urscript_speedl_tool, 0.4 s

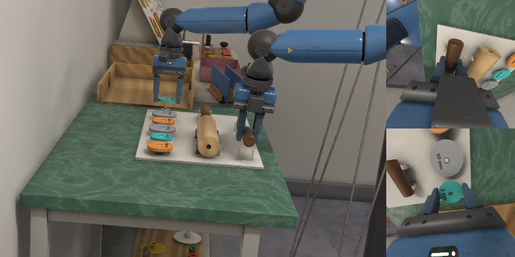R -40 419 1797, 1 100 -4, -100 1 -1, 54. L 165 413 1453, -5 99 14, -100 -5 -2, 27. Base. Camera 476, 2 27 96, 100 -9 0

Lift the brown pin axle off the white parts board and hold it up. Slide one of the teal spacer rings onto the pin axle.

speedl(in_tool([0.176, -0.069, -0.043, 0.07, 0.67, -0.08]), a=5) # right
rq_move(135) # right
speedl(in_tool([0.170, -0.004, -0.058, -0.69, 0.03, 0.00]), a=5) # left
rq_move(255) # left
set_base([0.000, 0.000, 0.000])
